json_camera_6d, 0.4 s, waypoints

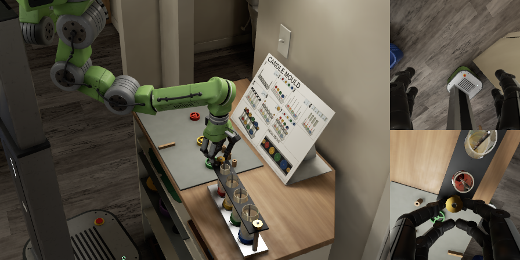R 71 86 1633, -1 79 62, -74 41 -54, 22, tips 18 -20 146, 18 18 146, -18 8 143, -18 -8 143. L -459 -497 2192, -1 79 61, 95 20 -25, 126, tips 18 74 147, 18 -74 147, -18 -74 147, -18 74 147. Base. Camera 1200, 0 -79 -61
{"right": {"position": [0.071, 0.086, 1.633], "rotation": [0.676, 0.460, -0.576, -0.737, 0.410, -0.537], "gripper": 0.022, "thumb": [0.018, -0.020, 0.146], "index": [0.018, 0.018, 0.146], "middle": [-0.018, 0.008, 0.143], "ring": [-0.018, -0.008, 0.143]}, "left": {"position": [-0.459, -0.497, 2.192], "rotation": [0.326, -0.574, 0.751, 0.945, 0.204, -0.255], "gripper": 0.126, "thumb": [0.018, 0.074, 0.147], "index": [0.018, -0.074, 0.147], "middle": [-0.018, -0.074, 0.147], "ring": [-0.018, 0.074, 0.147]}, "base": [0.000, 0.000, 0.000]}

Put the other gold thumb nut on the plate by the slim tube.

{"right": {"position": [0.076, 0.084, 1.636], "rotation": [0.362, 0.578, -0.731, -0.932, 0.216, -0.291], "gripper": 0.007, "thumb": [0.018, -0.012, 0.143], "index": [0.018, 0.008, 0.142], "middle": [-0.018, 0.007, 0.142], "ring": [-0.018, -0.008, 0.142]}, "left": {"position": [-0.459, -0.497, 2.192], "rotation": [0.326, -0.574, 0.751, 0.945, 0.204, -0.254], "gripper": 0.126, "thumb": [0.018, 0.074, 0.147], "index": [0.018, -0.074, 0.147], "middle": [-0.018, -0.074, 0.147], "ring": [-0.018, 0.074, 0.147]}, "base": [0.000, 0.000, 0.000]}
